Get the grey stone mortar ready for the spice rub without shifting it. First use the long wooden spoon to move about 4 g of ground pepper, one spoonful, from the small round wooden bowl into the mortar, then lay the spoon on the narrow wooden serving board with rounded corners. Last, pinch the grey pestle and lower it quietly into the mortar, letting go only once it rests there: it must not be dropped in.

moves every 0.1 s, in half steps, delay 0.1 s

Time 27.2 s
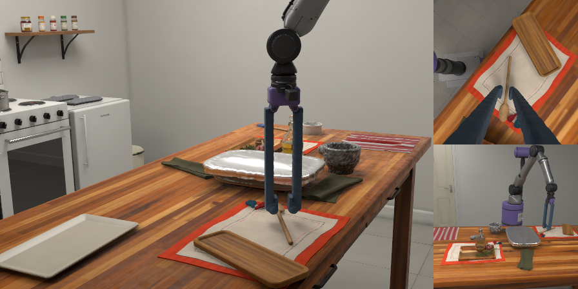C513 R543622593500600499400500497026e609431586

R502518499
R503512501501498502497
R503508501
R502504499500500500500
hold
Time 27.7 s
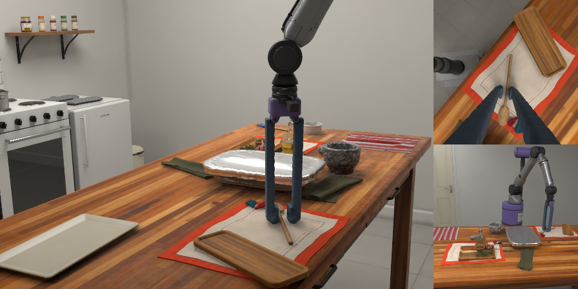C513 R543628593500600500400500496023e605433586

hold
hold
hold
hold
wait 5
R503502501500500500495
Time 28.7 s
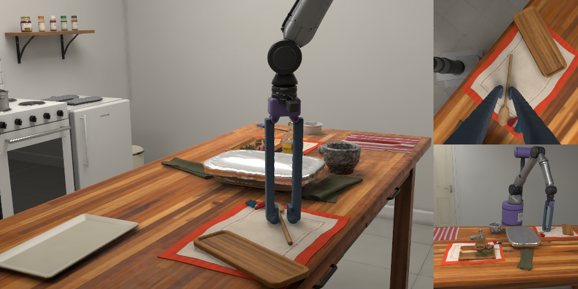C513 R543628593500600500400500496023e605433586

hold
R502500499500500500491
R500500500500500500491
R500500500500500500495
R502500499500500500495
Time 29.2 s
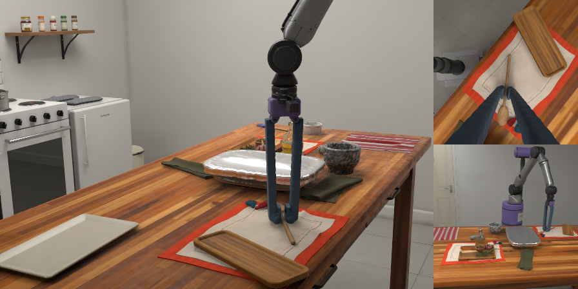C513 R543628593500600500400500496010e605433586

hold
hold
R503502501
hold
hold
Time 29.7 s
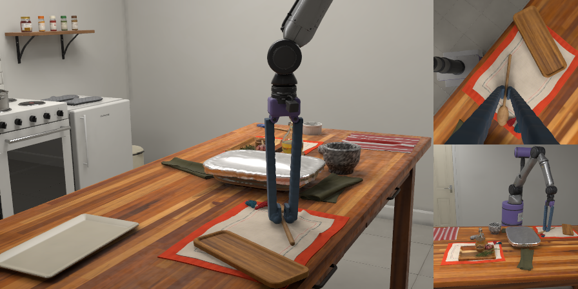C513 R543628593500600500400500496007e605433585

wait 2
R504500501
R506496500
R509488501
R513480502
R511468500
